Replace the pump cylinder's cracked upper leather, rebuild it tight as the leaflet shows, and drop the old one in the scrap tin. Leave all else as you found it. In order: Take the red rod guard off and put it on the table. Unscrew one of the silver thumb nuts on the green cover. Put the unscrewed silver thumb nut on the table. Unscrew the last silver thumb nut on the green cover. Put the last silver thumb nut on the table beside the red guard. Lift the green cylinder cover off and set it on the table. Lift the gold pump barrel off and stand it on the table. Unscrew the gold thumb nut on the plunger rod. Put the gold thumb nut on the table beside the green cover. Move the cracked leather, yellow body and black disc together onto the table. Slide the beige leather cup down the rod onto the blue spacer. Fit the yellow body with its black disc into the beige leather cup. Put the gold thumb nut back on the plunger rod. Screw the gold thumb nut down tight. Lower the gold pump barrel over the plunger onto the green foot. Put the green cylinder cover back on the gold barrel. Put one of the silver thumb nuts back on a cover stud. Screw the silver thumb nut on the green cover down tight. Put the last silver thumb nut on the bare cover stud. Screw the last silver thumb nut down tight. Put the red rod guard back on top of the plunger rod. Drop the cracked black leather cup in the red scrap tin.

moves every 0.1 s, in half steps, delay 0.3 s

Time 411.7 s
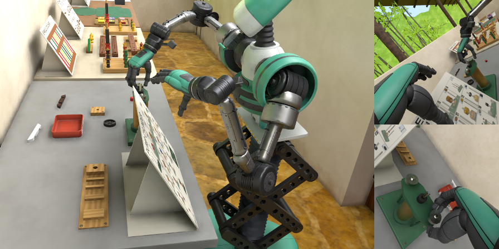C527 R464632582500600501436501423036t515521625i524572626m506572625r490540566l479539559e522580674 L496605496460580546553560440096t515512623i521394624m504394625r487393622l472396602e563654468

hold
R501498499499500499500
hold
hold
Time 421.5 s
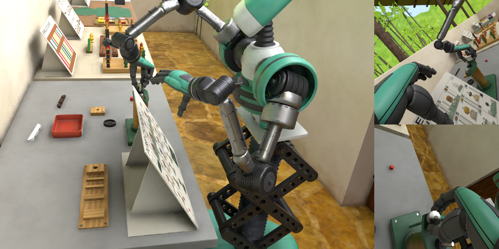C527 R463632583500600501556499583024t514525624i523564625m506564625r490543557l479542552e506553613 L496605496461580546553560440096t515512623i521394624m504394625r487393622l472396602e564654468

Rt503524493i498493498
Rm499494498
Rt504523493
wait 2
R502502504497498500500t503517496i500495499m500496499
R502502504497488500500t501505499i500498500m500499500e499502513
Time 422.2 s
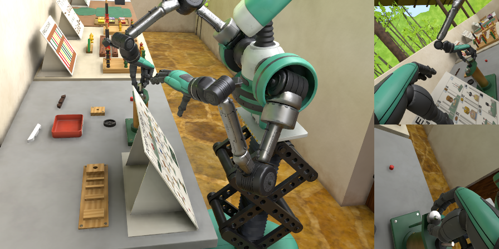C527 R463632583500600501556499583024t514525624i523565625m506564625r490543556l478542551e506553613 L496605496460580546553560440096t515512623i521394624m504394625r487393622l472396602e564654468

R502502504499450499500t500499500i500501500m500501500e494508533
R500502503497410500500t499499500i500502500m500502500
R500500500497392500500t499499500i500503500m500503500
R504500498497388500500t499499500i500503500m500503500e517484557
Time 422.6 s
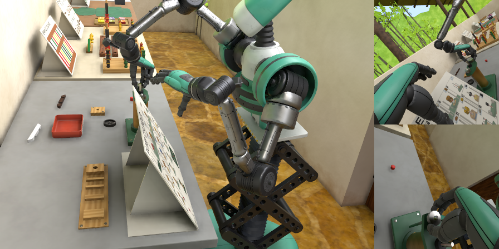C527 R463632583500600501549500587026t515524624i523565625m505564625r490543556l478542551e506554616 L496605496460580546553560440096t515512623i521394624m504394625r487393622l472396602e563655468

R503500497497386500500t499499499i500504500m500504500e508506585
R500500497497386500500t499499499e506522602
R499500499497388500500t499500500m500503500r500499502l500499501e511534609
R501500499497388500500t500501500i500502500r500500504l501497503
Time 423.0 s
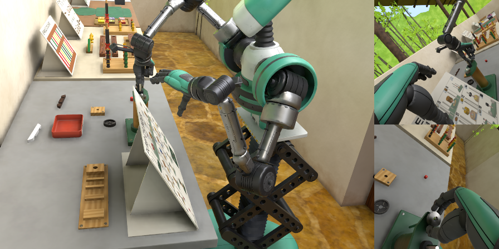C527 R463632583500600500473500596032t515521625i523568625m506568625r490543556l478542551e509552629 L496605496460580546553561440096t515512623i521394624m504394625r487393622l472396602e563654468

R501500499499388501500m501502500r500499504l501498505e526556615
R503498497497388503500r500497504
R503500500497388500500r500497504l500500502
R501498499497388500500r500499504l500500502e544576593
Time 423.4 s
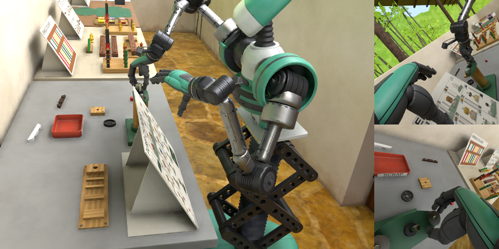C527 R463632583501600500410501544035t514521624i523571625m506571625r490543559l479539553e512560653 L496605496461580546553560440096t515512623i521394624m504394625r487393622l472396602e563654468

R500498500496396502500r500501503
R499498501496404502500r500500502l500500502
R500498500496408502500r500500502l500500502
R500498500497410500500
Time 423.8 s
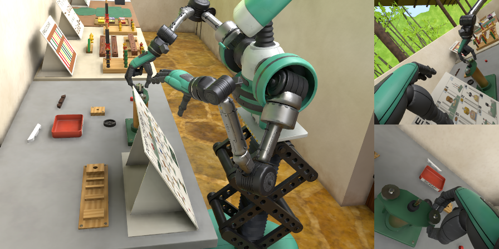C527 R464632582501600501407501464036t515521624i523572625m507572625r490540564l479539557e520575671 L496605496460580546553560440096t515512623i521394624m504394625r487393622l472396602e563654468

R500498500496416502500l501500501e487540502
R499496499494448500500
R500498500496482499500
R501498499
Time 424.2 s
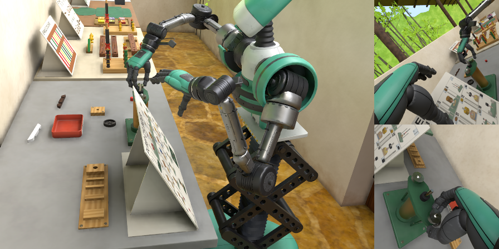C527 R464632583500600501449501414036t515521624i523572625m507572625r490540566l478539559e521583674 L496605496460580546553560440096t515512623i521394624m504394625r487393622l472396602e563654468

hold
Rt500502500i500498500m500498500
R499500501500502500500t500504500i500496500m500496500
R499500501500506500500t500504500m500496500
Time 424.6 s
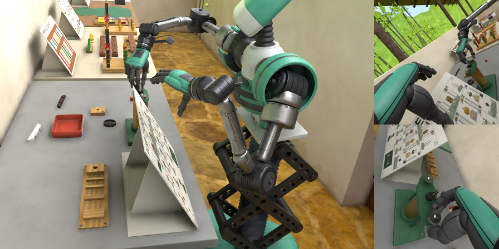C527 R464632582500600499463500407036t515521624i523572625m507572625r490540566l479539559e520584674 L496605496460580546553560440096t515512623i521394624m504394625r487393622l472396602e563654468

R500500500500508500500t500504500i500496500m500495500
R500500500500512500500t500503500i500501500m500501500
R501500501501542499500t500503499i500499499m500498499
R501500501501574499500t502520494i499490497m499490496r500500498l500500499
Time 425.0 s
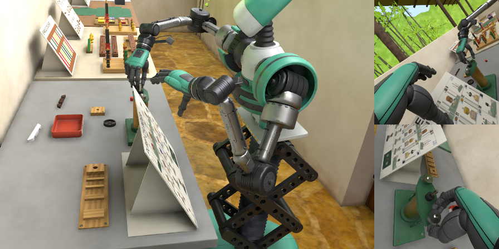C527 R464632582500600499461500408029t515525624i523569625m507569625r490540566l479539559e521584674 L496605496460580546553560440096t515512623i521394624m504394625r487393622l472396602e563654468

R500500500501590501500t504535485i498481494m499482492r500500497l500500497
R499500499501596501500t506540480i497477492m499478490
R497498500500600500500m499480491r500500497l501500497e469462460
R497498500501604499500t505540480i496477492m499479491r500500497
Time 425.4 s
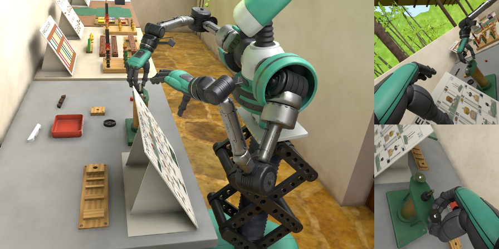C527 R464633582501600500429501430024t515529623i524568625m506568625r490540565l479539558e522582674 L496605496460580546553560440096t515512623i521394624m504394625r487393622l472396602e563654468

R497500500501608499500t505538481i497479493m499481492r500500497l501501498
R496500502501612499500t503534485i497482495m500485494r500500497l500500498e445454410
R497500503501612499500t502529488i498485495m501488495l500500498
R497500503504612498500t501524492i498488497m501492497r500501497l500500498e451474400
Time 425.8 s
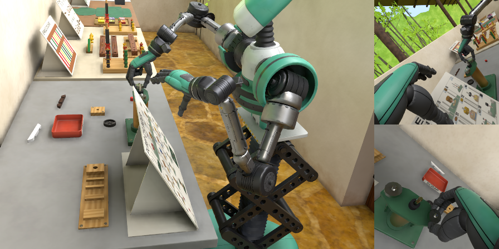C527 R464632582501600499400501497022t516529624i523567625m505565624r490540561l479539555e513574663 L496605496460580546553560440096t515512623i521394624m504394625r487393622l472396602e563654468

R496502504503612497500t500518494i499491498m501494498l500501498e460482405
R499502504503612497500t500514496i499495499m500497499e479466406
R500502506501612496500t501512497i499497499m500499500r499501498l500501499e493456408
R502502504501612496500t502511498i499498500l500501499e496470419
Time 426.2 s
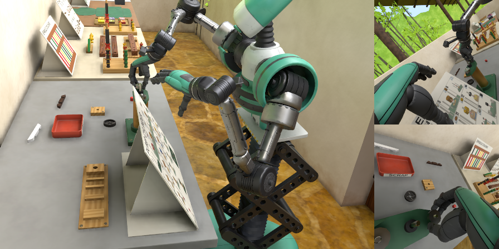C527 R464632582500600499430500572023t515527624i524566625m506565624r491541558l479540552e503567643 L496605496460580546553560440096t515512623i521394624m504394625r487393622l472396602e563654468

R502502504501604496500t503517495i499496499m500497499r499501499e498482435
R502502504501586496500t504526492i499492498m500493498r500501500l500501500
R504504504501570496500t505528491i498491497m500492497e511474450
R504504504500562497500t505528490i498490497m500491496e533444424
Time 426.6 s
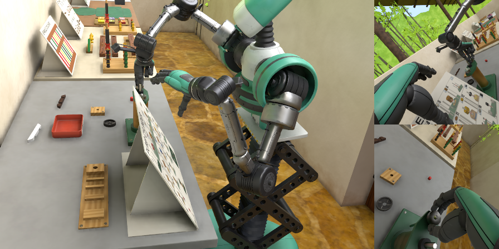C527 R463632582499600500505501600025t513526624i524566625m506566625r490542556l478541551e502561626 L496605496460580546553560440096t515512623i521394624m504394625r487393622l472396602e563655468

R503500503499544499500t505527491i498491497m500492497r500501499e529456440
Rt505526491m500493497
hold
Rt505524493i499492498m500494498
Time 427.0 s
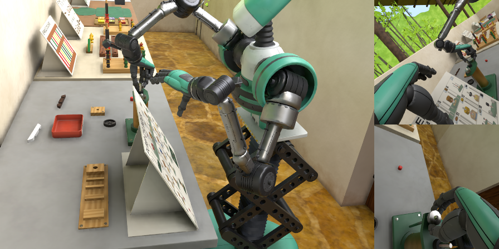C527 R463632582499600501553500585023t513526624i523565625m506565624r490542556l478542551e506553614 L496605496460580546553560440096t515512623i521394624m504394625r487393622l472396602e563654468

Rt505520494i499494498m500495498
R503502503499498499500t502508498i500498499m500498499
R503502503499492499500t499500500i499500500m500501500
R503502506499458499500t500499500i500501500e495506528
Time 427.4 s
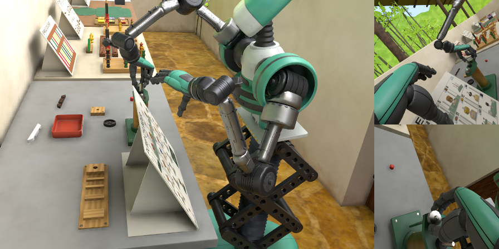C527 R463632582500600500556500583024t513526624i524565625m506565624r490543556l478542551e506553613 L496605496461580546553560440096t515512623i521394624m504394625r487393622l472396602e564654468

R503502503497418500500t500499500i500502500m500502500
R501500499497396500500t500500499i500503500m500503500
R503498497499388501500t499499499i500504500m500504500e519482553
R503500497499386501500i500502500e510502580
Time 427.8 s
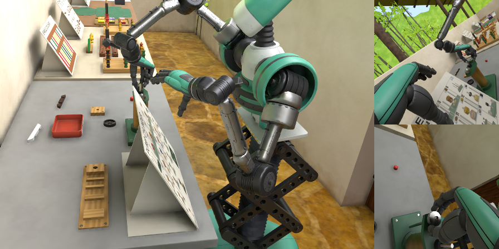C527 R463633583500600500537500593029t513522624i523566624m506566624r490543556l478542551e507553618 L496605496461580546553560440096t515512623i521394624m504394625r487393622l472396602e563655468

R501500499499386499500t499500500i500501500m500502500e502526600
R499498499499388499500i500501500r500499502l500499501e506536610
R500500497499388501500t501500501i500502501m500502501r500498504l500498504
R503500497497388503500t502501501i500502501r500499503l501497504e526550615
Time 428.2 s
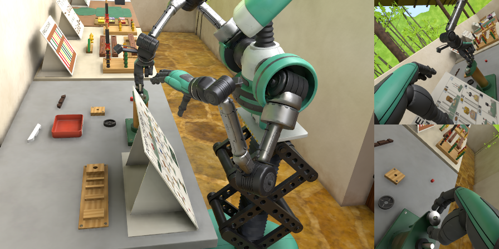C527 R463633583500600500457500590034t513520624i523569624m506570624r490543556l478542551e509553634 L497605496460580546553561440096t515512623i521394624m504394625r487393622l472396602e563654468

R504498498499388501500i500502501r500499506l501499505
R503500500497388500500i500501500
R500500500497388500500t501500500l500500503e543580595
R500500500499394501500r500500502
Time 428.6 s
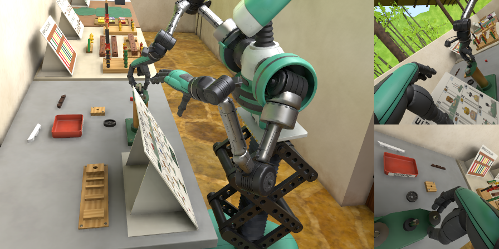C527 R463632582501600500404500529036t514521624i523571625m506572625r490541559l478539555e514563657 L496605496460580546553561440096t515512623i521394624m504394625r487393622l472396602e564654468

R499498501497404503500r500500502l500500502
R500496500496408502500
R500498500497410500500
R500498500497412500500r500499501e489538503
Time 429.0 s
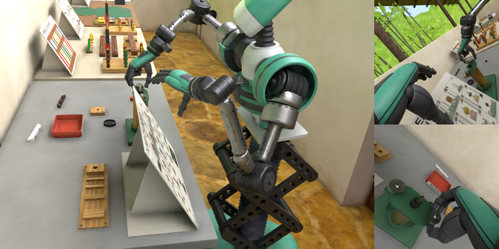C527 R464633582500600501413501452036t515521625i523572625m506572625r490541564l478539558e521577673 L496605496460580546553560440096t515512623i521394624m504394625r487393622l472396602e563654468

R499498501496440499500
R499500501496476499500
hold
R501498499
